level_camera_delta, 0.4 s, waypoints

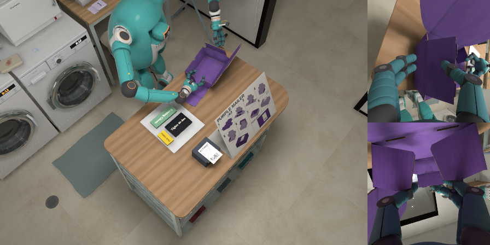R 38 1604 1224, 49 21 85, -85 -12 51, 47, tips 0 -31 145, 12 37 148, -12 31 147. L 174 1570 1441, 15 73 -67, -43 -56 -71, 50, tips 0 34 146, 12 -32 146, -12 -34 146. Base. Camera 2575, -3 87 48, 100 4 0

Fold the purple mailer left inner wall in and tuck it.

R500504500500500500517t500487500i500505500m500502500 L501500499500500500501t500500500i500500500m500500500 B500500500
